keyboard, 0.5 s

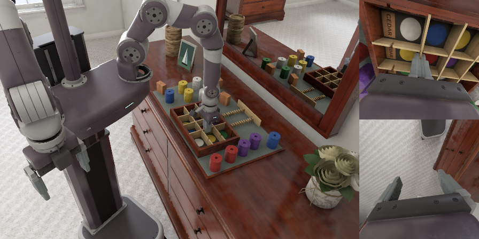R -256 516 380, 0 100 0, 65 0 76, 94. L 139 827 891, 0 100 0, -42 0 91, 3. Base. Camera 877, 1 65 76, 100 -2 0

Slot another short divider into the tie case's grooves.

L> f2 z10
